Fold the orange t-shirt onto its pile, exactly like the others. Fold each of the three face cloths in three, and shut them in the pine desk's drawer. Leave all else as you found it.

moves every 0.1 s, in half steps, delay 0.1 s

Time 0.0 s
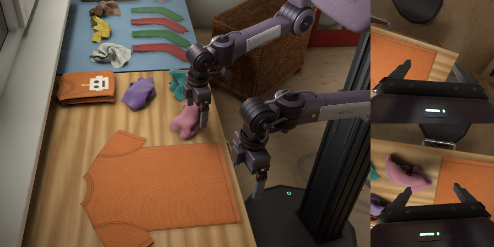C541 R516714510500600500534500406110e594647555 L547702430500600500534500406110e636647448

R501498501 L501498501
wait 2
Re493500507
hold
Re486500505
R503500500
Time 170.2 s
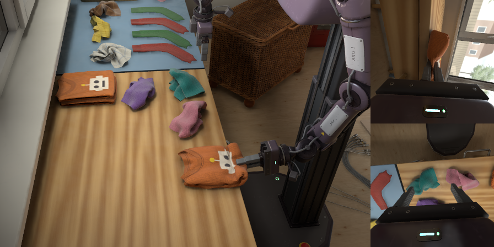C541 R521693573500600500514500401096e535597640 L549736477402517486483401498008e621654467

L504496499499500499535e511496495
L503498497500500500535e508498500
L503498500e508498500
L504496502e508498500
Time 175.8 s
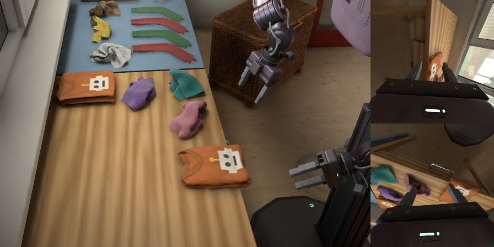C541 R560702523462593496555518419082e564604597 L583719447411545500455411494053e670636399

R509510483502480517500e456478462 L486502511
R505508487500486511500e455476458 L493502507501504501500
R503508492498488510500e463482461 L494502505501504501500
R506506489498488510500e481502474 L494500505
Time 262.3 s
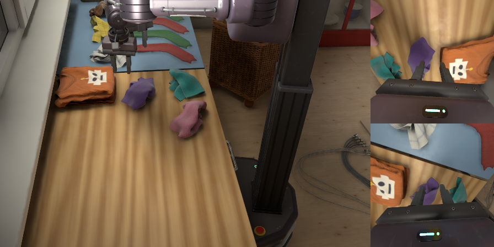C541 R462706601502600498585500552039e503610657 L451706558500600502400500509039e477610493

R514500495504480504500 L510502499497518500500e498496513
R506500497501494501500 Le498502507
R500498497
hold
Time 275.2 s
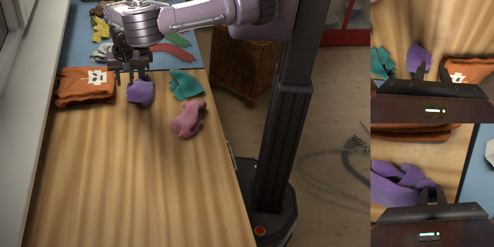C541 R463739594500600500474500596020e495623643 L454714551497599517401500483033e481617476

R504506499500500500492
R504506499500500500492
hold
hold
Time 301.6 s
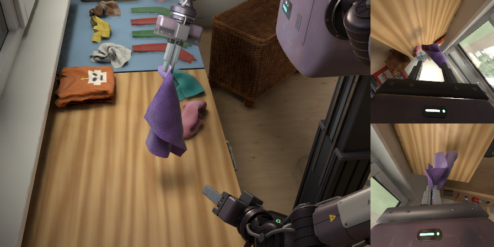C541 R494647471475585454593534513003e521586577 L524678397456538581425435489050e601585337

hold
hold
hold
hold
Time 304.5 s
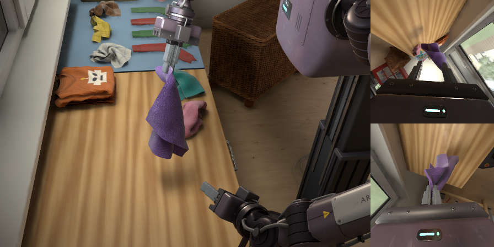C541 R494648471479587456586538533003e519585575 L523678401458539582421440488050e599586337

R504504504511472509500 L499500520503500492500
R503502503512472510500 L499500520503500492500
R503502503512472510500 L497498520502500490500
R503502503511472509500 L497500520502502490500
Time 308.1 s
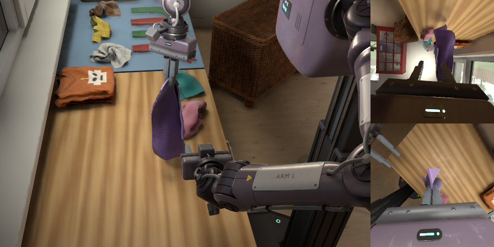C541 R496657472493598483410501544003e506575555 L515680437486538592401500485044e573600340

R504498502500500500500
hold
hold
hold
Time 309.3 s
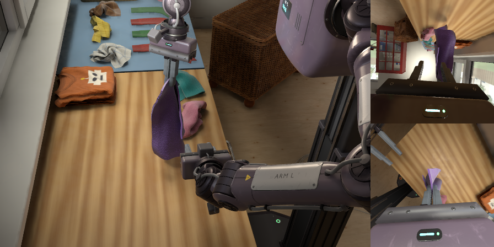C541 R496657472493598484410501543003e506575555 L515680437486537592401500485044e573600340

L483516546492500500491
L481518553490500498500
L483518552490500498487
L484518548492500500500
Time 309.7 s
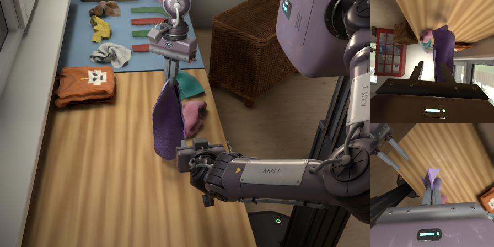C541 R496658472493598484410501543003e506575555 L511683445487543590401500486033e564605344

L487518545492500500495
L492516541490500498500
L495514538490500498500
L495514535
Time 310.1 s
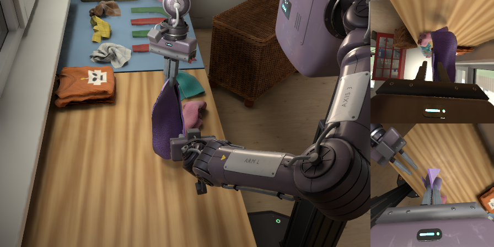C541 R496657472493598484410501543003e506575555 L508687455488548587401501486026e557609348

L496516534
L498516532499500501500
L498514530e475514520
L498514527e475512520
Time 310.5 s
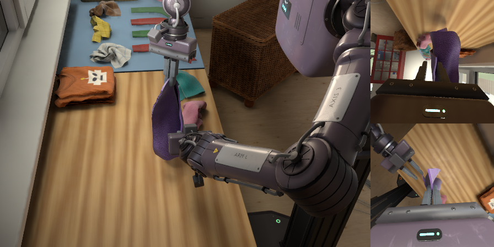C541 R496657472493598484410501543003e506575555 L507691461488550586401500486026e554612352

L498514527
L501514524
L499512520
L500506511
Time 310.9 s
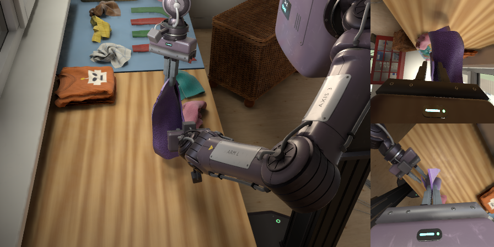C541 R496657472493598484410501543003e506575555 L506695468488550586401500486026e549616356

hold
hold
hold
hold
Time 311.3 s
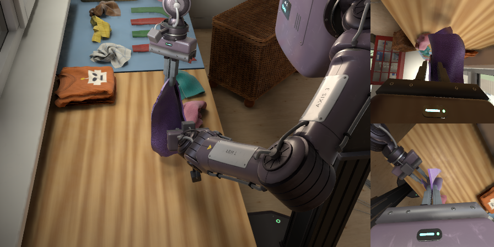C541 R496657472493598484410501543003e506575555 L506695468488550586401500486026e549616357

hold
L504500499
hold
hold
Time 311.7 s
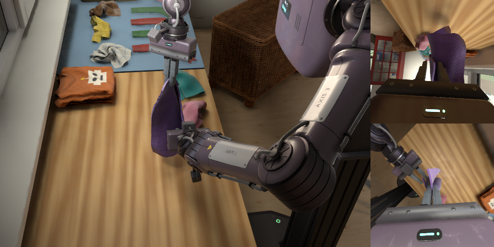C541 R496657472493598484410501543003e506575555 L506695468488550586401500486026e549616357

hold
hold
hold
hold
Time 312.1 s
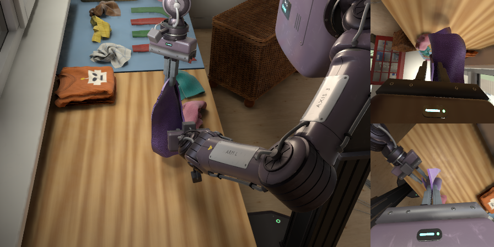C541 R496657472493598484410501543003e506575555 L506695468488550586401500486026e549616357

hold
L503498500500500500474
L501498499
hold
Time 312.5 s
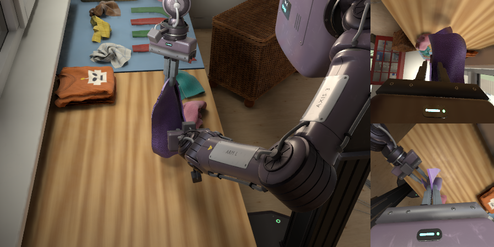C541 R496657472493598484410501543003e506575555 L506695468488550586401500486026e549616356

hold
hold
hold
hold
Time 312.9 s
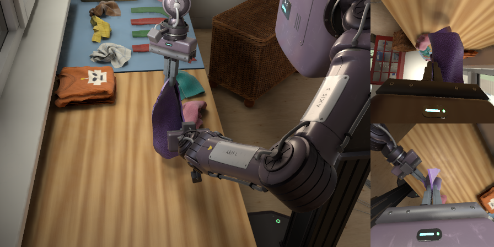C541 R496657472493598484410501543003e506575555 L506695468488550586401500486003e550616356

hold
hold
hold
hold
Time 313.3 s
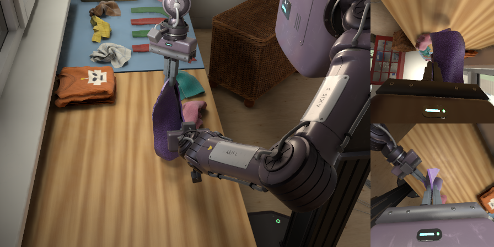C541 R496657472493598484410501543003e506575555 L506695468488550586401500486003e550616356

R504500502500512497500e499490496 L503496494497500500500
R506500503499526496500e500480492 L505494487496500498500
R506500503499530496500 L506494486496500498500
R507502504499530496500 L506494486494500500500
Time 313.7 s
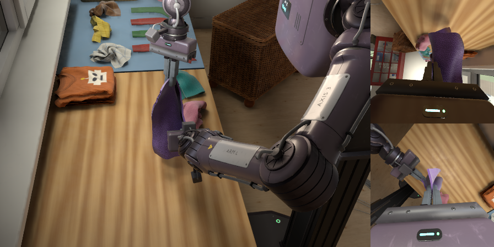C541 R496658472493599484416503554003e506573554 L507695466488552585401500486003e550614355

R507504504499532496500 L506492486494500500500
R507504504502532496500 L506492486494500500500
R508502503502532496500 L505492485494500500500
R510502502499532496500 L506492486496500498500
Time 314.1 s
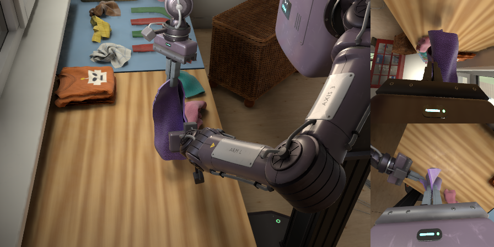C541 R497659473493599486431506573003e505574554 L508693463488556582401500486003e552611353

R511504503499530496500 L506492486496500498500
R510504505499530496500e500490497 L506492486494500500500
R510504505499530496500e500482494 L508492485494500500500
R510504505499532496500e500490497 L508490485494500500500
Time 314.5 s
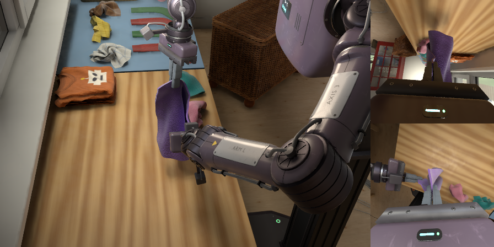C541 R499660473493599486448508585003e505574554 L508692460488558580401500486003e553610351

R511506503500532494500e497500494 L508490485
R511506503500530494500 L508490485496500498500
R511506503499530496500 L508490482492500500500
R513506505499532499500 L509488483487500501500
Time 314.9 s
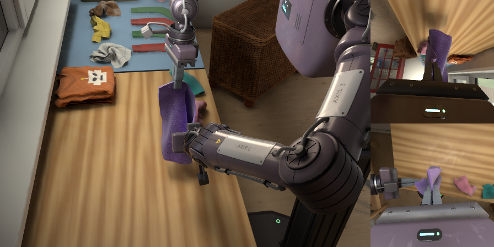C541 R501661474494599488470510595003e505573553 L510690456489561578401500485003e555607349

R514506506499532499500 L512488483486500500500
R515506505497532497500 L512486483487500498500
R515508505497532497500 L513486482487500498500
R515510505499532499500 L513486482486500500500
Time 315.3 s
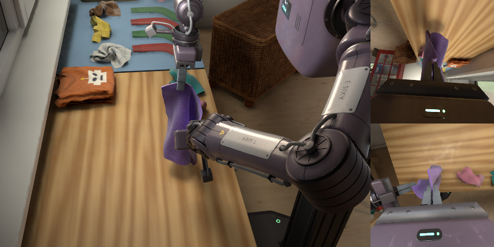C541 R503663475493599488494512599003e505575554 L512687452489568572401499485003e556603347

R515510505499532499500 L515484483486500500500
R517508503497532497500 L516484482486500500500
R518508505497532497500 L516484482487500498500
R518510505500532497500e496504496 L516484482489500500500
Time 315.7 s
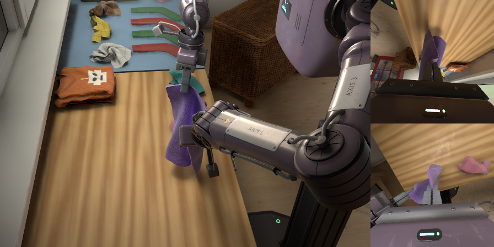C541 R507665475492599488521513597003e505578554 L515684447489576564401498485003e558598344

R518510505500532497500e496494493 L517486484486500500500
R518510505499530499500e497484491 L516488485486500500500
R518508505497530497500e499492493 L515488486486500500500
R515506505497532497500 L515488486486500500500
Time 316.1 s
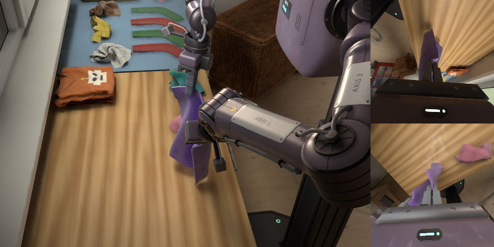C541 R510668476491599489543513589003e504576552 L518681443489582556401497485003e559595344

R518510505497532497500 L517490489486500500500
R517508503497532497500 L514490489487500501500
R517506503497532497500 L513490491486500502500
R517506503497532500500 L514492489484498501500
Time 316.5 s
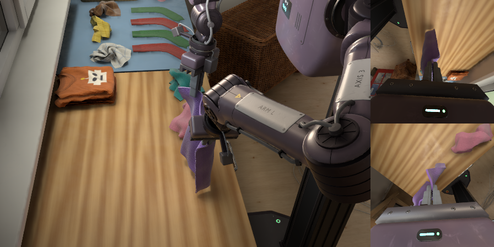C541 R513670477491599490564514576003e504579552 L521679440489587547401495485003e558593344

R517508503497532500500 L516492491484498501500
R517508503497530497500 L516492491486500502500
R516508502497530497500 L513492491484500504500e477486508
R516506502496532498500e497502494 L513492491484498504500
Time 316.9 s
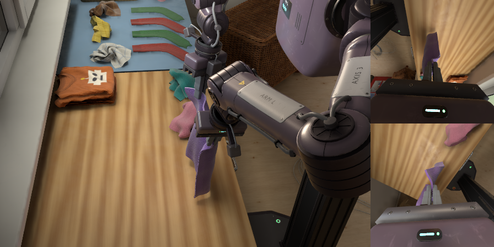C541 R516671477490599490578514560003e504581551 L524677438488592538401493485003e556592344

R517506503497532500500e496490490 L514492492484498501500
R517506503499532499500e495484486 L516492493484498501500e470494515
R517508503497532497500e496492487 L516494493486500502500e473500515
R518508505497532497500 L516496491486500502500
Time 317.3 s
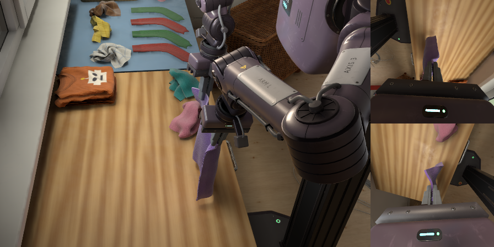C541 R519673477488599490591515539003e502580548 L526676436486595527402490485003e550589347

R517504503496532498500 L514492492486498502500
R515506505497528500500 L514496495486498502500
R510504505499518499500 L510498499490500501500
R504500502
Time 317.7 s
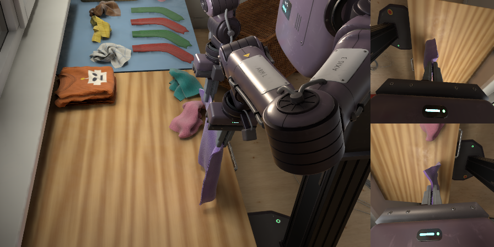C541 R523675478487599491598514516003e502582547 L529675434484597516402486486003e543589352

hold
hold
hold
hold
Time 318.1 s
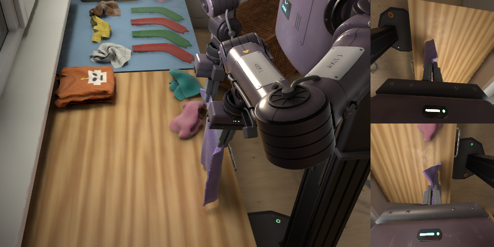C541 R523675478488599491598513514003e502582547 L529675434485598515402487486003e543589352

R503500500
L503498503
R503500500
hold
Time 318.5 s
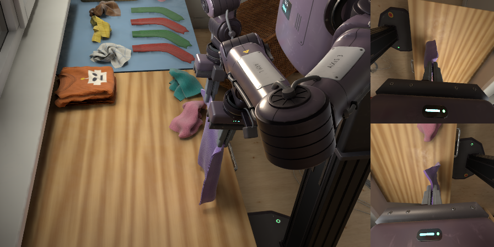C541 R523675478488599491598513514003e502582546 L529675434485598515402487486003e543589352

hold
hold
hold
hold
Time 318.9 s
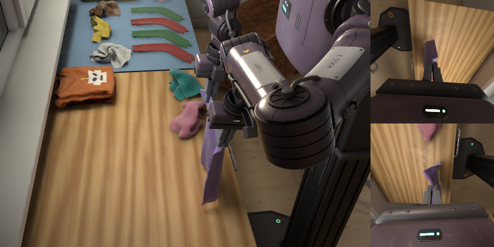C541 R523675478488599491598513514003e502582546 L529675434485598516402487486003e542589353

hold
hold
hold
hold
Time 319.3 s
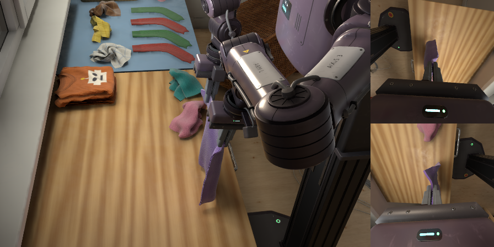C541 R523675478488599491598513514003e502582546 L529675434485598516402487486003e543589353

hold
hold
hold
hold
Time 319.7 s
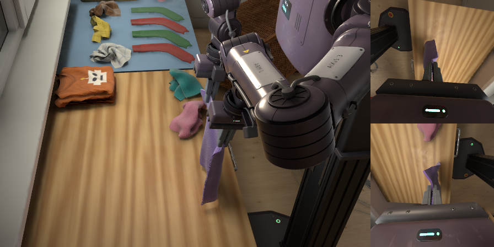C541 R523675478488599491598513514003e502582546 L529675434485598516402487486003e543589353

hold
R493510501502500496500 L493510498499500496500
R484520501503502492500 L485520495497500491500
R480524502503502489500 L478524494498498489500
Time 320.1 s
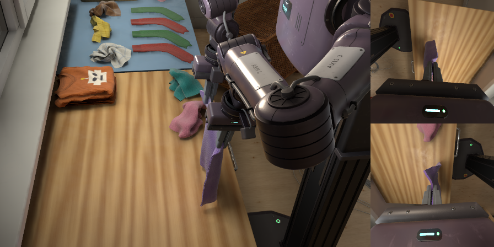C541 R522677478490599492598511514003e502582547 L528676434487598515402489486003e542589353

R476524501503500489500 L475524494498498489500
R472524499503500489500 L473524495499500490500
R470524498502500490500 L470524495499500490500
R466524496502500490500 L468524495502500490500
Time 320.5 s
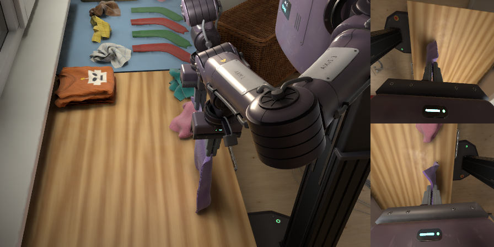C541 R516682478498600495599502514003e502585548 L522682432495599513401497485003e540591355

R463524496502500490500 L463524496502500490500
R462524495502500490500e496506490 L459524494502500490500
R459526494500502492500e495504483 L459526494500500492500
R459528494500502492500 L461528493502500493500
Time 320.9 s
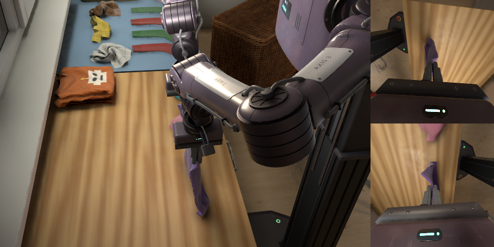C541 R507688477506600496599495514003e502587547 L513688431503599515401505486003e538593357

R461530496502500493500 L462530495502500493500
R461532493500500494500 L461532496500500494500
R461534493 L459534494500500497500e476506528
R461534496500500497500 L461534493500500497500e476510530
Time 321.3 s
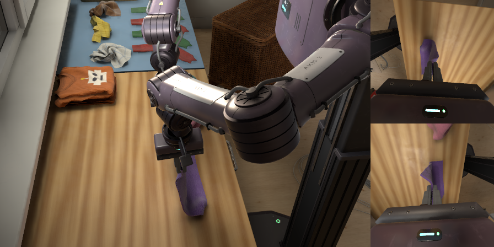C541 R497695475511599496598489514003e501590542 L504695430508599515402510486003e534595362

R461534496502500496500 L461534493500500497500
R462534495500500497500 L462534495
R465534495 L465532495
R466532496500500503500 L466532496
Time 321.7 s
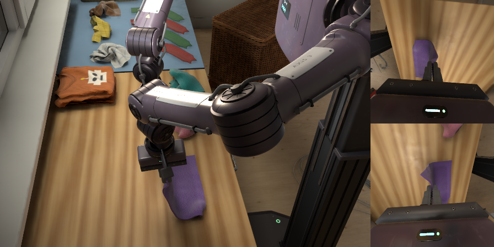C541 R488703474514599496598487514003e500594536 L495703428510598515402512486003e530598367

R466530496500500506500 L469532496498500504500
R469530496498500507500 L468530495498500507500
R470530495498500507500 L470528495500498508500
R470528498498500507500 L472528496500500506500
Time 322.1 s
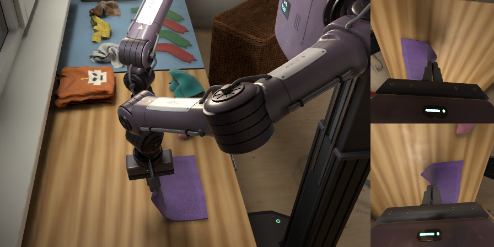C541 R481711473510599496599491514003e500598532 L487710427507599515401509486003e528602372

R472528496498500507500 L470528495500500506500
R473528498498500507500 L472528496498500507500
R476526498500500506500 L475526496498500507500
R484514498 L486514500
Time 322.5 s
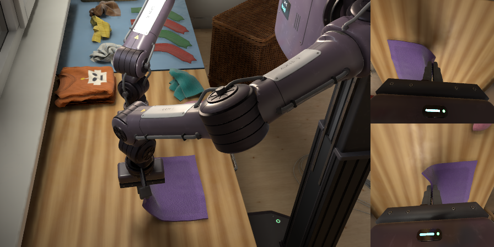C541 R474717472505600495599495514003e501602528 L480717426502599514401504486003e526605376

R497502500500500503500
R503498500
hold
L503498500
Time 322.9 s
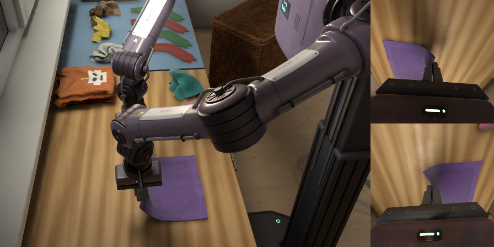C541 R473718471504600495599497514003e501603526 L479718426501599514401503486003e526606378

hold
hold
L501498499
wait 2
R503498503
hold
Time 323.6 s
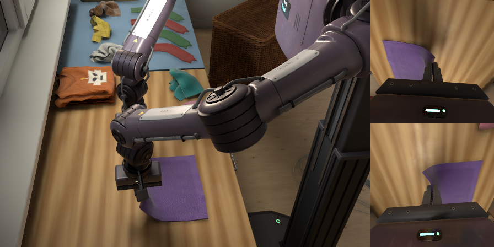C541 R473719471504600495599497514003e501604526 L479718426501599514401503486003e526606378

R506498503500500506500 L507500502498500507500
R514500503498500518500 L517500503497500517500
R521502505496500525500e500494533 L523502504496500525500e519496465
R524502505495500527500 L524502505496500528500
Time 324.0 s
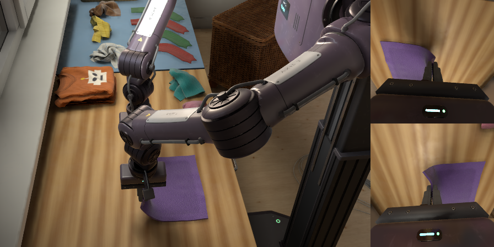C541 R474719472495600494599505514003e501603529 L481719426493599512401495486003e528606375

R523502504495500527500 L524502505496500528500
R521504505496500528500 L523506504496500528500
R520508503496500528500 L521508505496500528500
R523512504496500528500 L521510505498500527500
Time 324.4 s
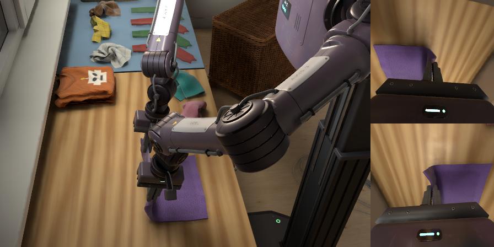C541 R479720473473596491595528514003e502604537 L486720427470595509405471486003e534607367

R525516504495500527500 L524516505496500528500
R525520504495500527500e514530512 L524520505496500528500
R523522504496500528500e518540513 L525522504496500528500
R520522503495500530500e517540506 L521522505496500528500e514532503
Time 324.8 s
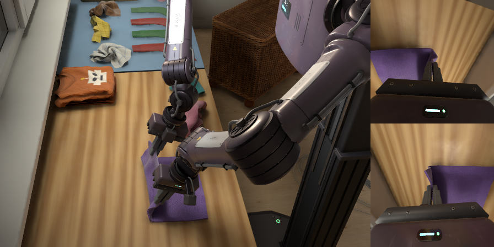C541 R484724473457589489589545513003e504608539 L490724428454588507412455487003e537610365

R520522503496500525500e514534498 L518522505496500525500e515536508
R517520503497500520500e510526490 L516520502498500521500e511532512
R513518502497500517500e506522483 L514518500498500518500e507528516
R513518502498500516500e506520480 L513518502498500516500e504528519
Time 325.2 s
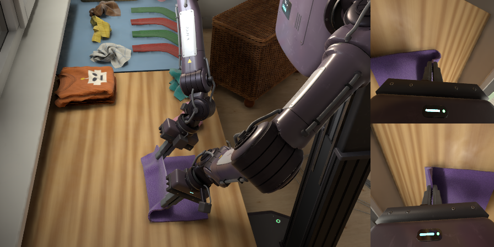C541 R487729474442580487580560511003e507615539 L494729428439579505421440488003e540617366

R513518502498500516500e506520478 L511516503498500516500e504528521
R511516503498500516500e506522475 L510516502498500516500e503530524
R510516502498500516500e508522473 L511516503498500516500e505530526
R507516502498500516500e509522472 L508516503498500516500e506532527
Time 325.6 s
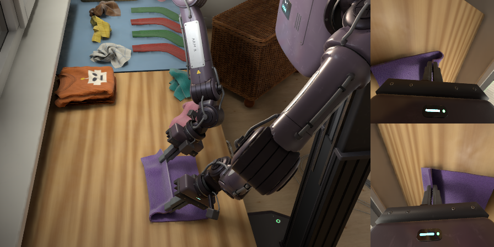C541 R490733474433573486572568510003e509620534 L496733429431572504428432489003e540623371

R507510502497498511500e508518476 L506512500498500513500e506524521
R506504500498500507500 Le504512510
R501500501500500503500
hold
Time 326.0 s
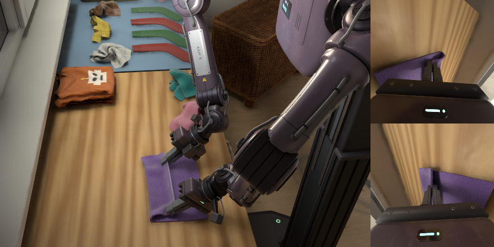C541 R491735474428568485567573510003e510623529 L497735429426567503433427490003e542628375

hold
hold
R499496499500500500510 L499496501499500501510
R496494498500500500511e502502511 L497494500499500501512e507502493
R497494500e504504513 L497494500e512504489
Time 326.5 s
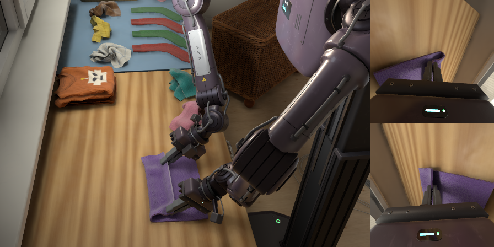C541 R490735474429568485568573510003e510623530 L497735429426567503433427490003e542628375

R500496500499500501515e505506511 L500496500500500500516e512504489
R503496500e504506510 L503494500e512504492
R507496502e505504509 L507496502e513506493
R517496503e507506510 L517498503e517510492
